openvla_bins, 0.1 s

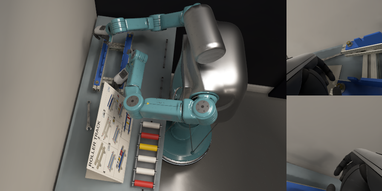R -225 -298 1684, -4 41 91, -85 -50 19, 12, tips 17 27 107, 17 66 108, 6 43 74. L -122 -58 1661, -5 42 91, 80 -53 28, 8, tips 18 -31 106, 18 -64 108, 6 -44 74. Base. Camera 2365, 4 -42 -91

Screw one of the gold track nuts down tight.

129 124 132 129 119 109 25 128 130 128 128 126 128 128 128 128 128 130 131 128 128 128 21 128 128 128 128 128 128 128 128 128 128 128 128
